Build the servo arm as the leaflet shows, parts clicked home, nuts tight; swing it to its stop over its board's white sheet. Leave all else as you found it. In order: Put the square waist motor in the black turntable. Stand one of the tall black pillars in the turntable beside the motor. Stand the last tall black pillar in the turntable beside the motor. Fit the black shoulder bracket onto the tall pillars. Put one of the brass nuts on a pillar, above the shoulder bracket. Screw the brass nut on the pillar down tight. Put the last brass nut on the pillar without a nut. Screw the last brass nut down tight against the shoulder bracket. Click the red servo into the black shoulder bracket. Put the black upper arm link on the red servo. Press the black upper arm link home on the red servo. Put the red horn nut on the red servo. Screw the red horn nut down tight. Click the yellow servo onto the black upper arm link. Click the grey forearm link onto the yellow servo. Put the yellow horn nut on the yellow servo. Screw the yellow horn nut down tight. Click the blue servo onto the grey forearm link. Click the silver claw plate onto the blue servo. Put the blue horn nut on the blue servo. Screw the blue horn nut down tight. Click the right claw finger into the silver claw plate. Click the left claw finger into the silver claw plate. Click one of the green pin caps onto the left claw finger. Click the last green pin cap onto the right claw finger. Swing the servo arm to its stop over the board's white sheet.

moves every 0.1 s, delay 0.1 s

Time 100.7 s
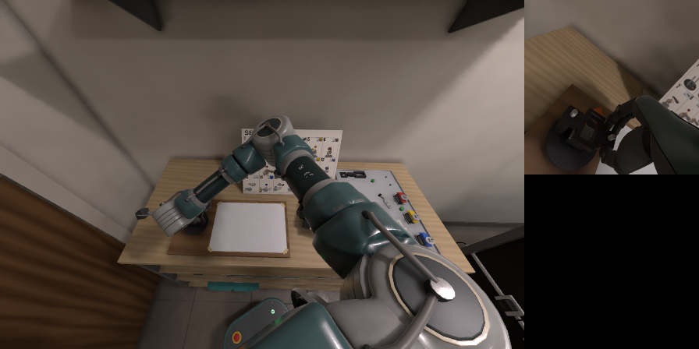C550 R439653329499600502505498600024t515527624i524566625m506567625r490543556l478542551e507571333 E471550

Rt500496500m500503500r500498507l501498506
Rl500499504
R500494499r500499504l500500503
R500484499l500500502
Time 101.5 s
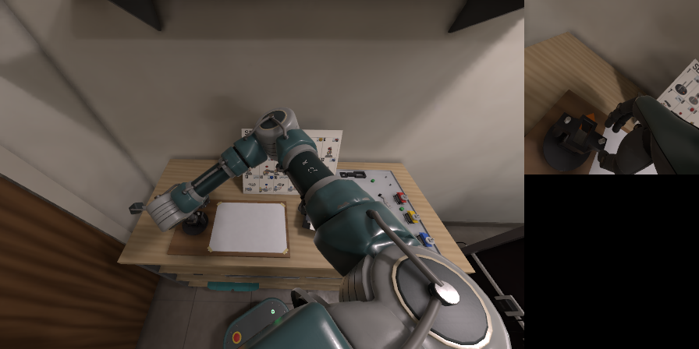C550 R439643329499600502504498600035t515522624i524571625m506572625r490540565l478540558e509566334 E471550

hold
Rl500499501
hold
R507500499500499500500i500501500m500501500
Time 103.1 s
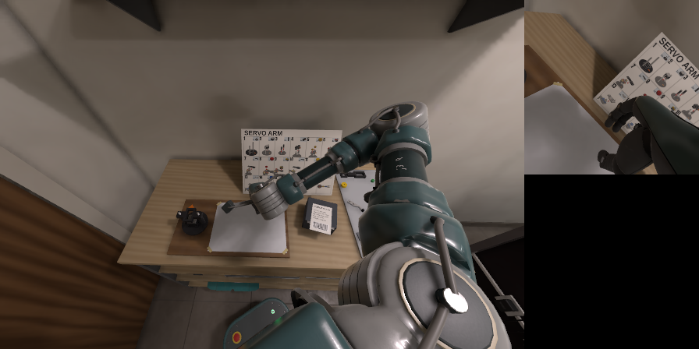C550 R496642333499600501478498598036t515522624i524572625m506573625r490540566l479539560e571561330 E471550

R551502502500493500500
R552502503501493500500
R552502503500493500500
R552503502500494500500
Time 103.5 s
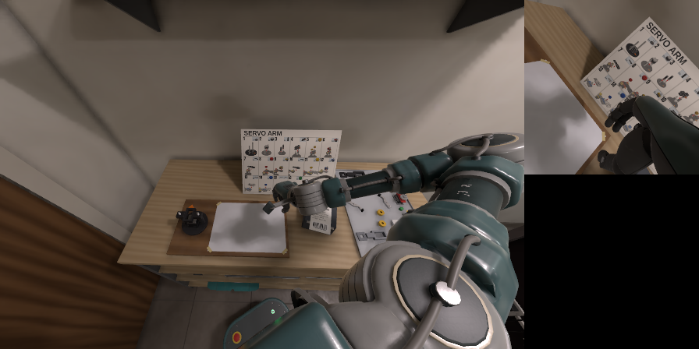C550 R519644335499600502468498595036t515522624i524572625m506573625r490540566l479539560e600562306 E471550

R551503501500494500500e532495434
R551504501499493500500e523494441
R551504502499493500500
R552504502500493500500
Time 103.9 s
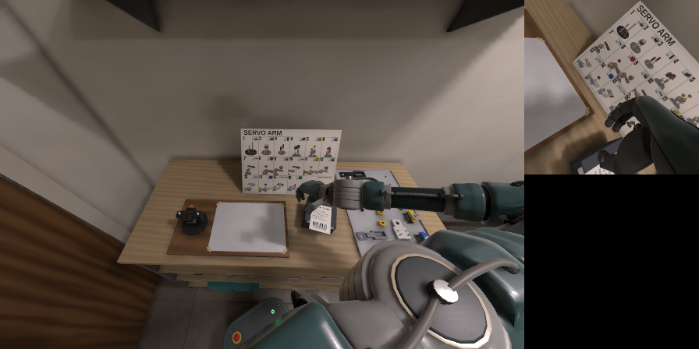C550 R542645337500600500458500591036t515522624i524572625m506573625r490540566l479539560e614559279 E471550

R552505502500493500500
R544504503500494500500
R532503503500495500500
R523502501500496500500
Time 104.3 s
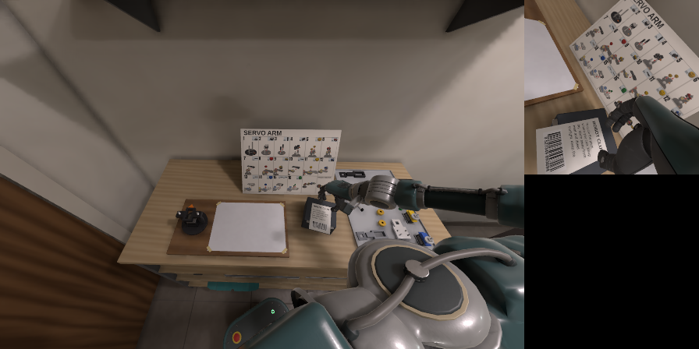C550 R563647338499600500449500586036t515522624i524572625m506573625r490540566l479539560e615547269 E471550

R521502500500497500500
R521503500501498500500
R523504501500498500500
R525504500500497500500e484477530
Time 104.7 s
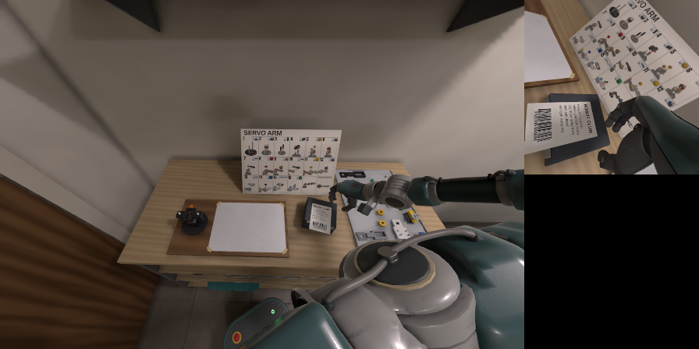C550 R573648338499600500445499584036t515522624i524572625m506573625r490540566l479539560e612537274 E471550

R525505500500496500500e487485525
R528504500500496500500e490492520
R537505500499495500500e491498520
R546507500499493500500e493505520
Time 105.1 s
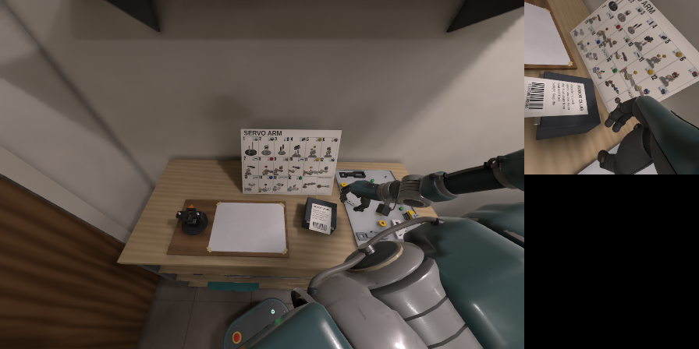C550 R585650340499600500440499580036t515522624i524572625m506573625r490540566l479539560e607529284 E471550

R550509500500493500500e496512518
R550510501500493500500e500520514
R549512502500493500500
R547514502500494500500
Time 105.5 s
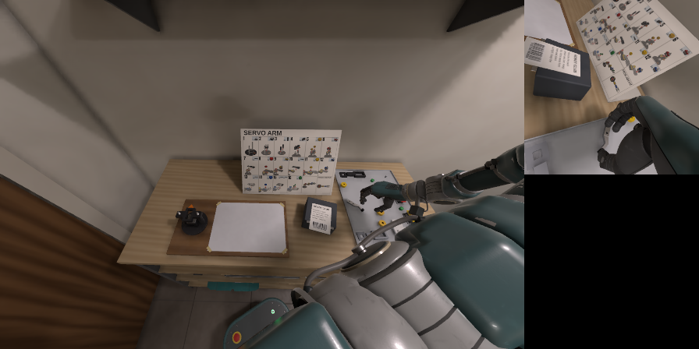C550 R610654341499600500431499572036t515522624i524572625m506573625r490540566l479539560e605536292 E471550

R541517501500495499500
R533519501500495499500
R520520500
R509520500501499500500
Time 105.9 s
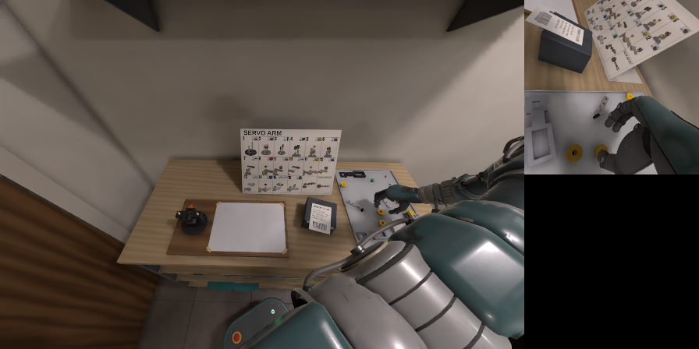C550 R624661342499600499426500568036t515522624i524572625m506573625r490540566l479539560e606548295 E471550

R502512500
hold
R499499499500500499500
hold
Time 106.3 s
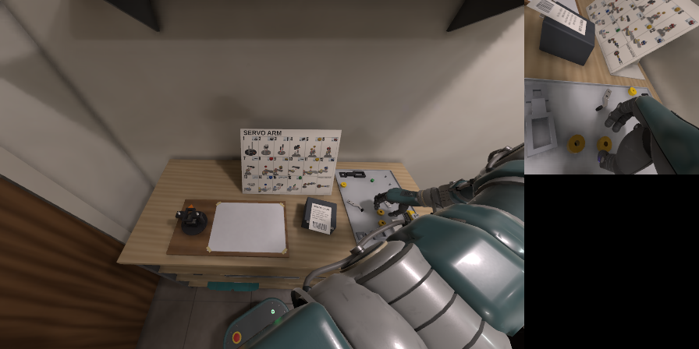C550 R625666342499600500426499567036t515522624i524572625m506573625r490540566l479539560e606555295 E471550

hold
R499500500
R499501503502500498500
R499503506504500497500
R499504509505499495500
